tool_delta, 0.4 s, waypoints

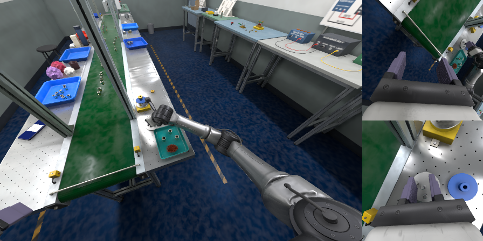R -178 538 456, -56 71 43, 61 0 80, 30. L -396 364 -11, -16 81 56, 58 -38 72, 71. Base. Head -38 50. Camera 592, 0 77 64, 100 0 0

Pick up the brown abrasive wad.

R501500498500500500500 L500500500500500500487 B500500500 E504500
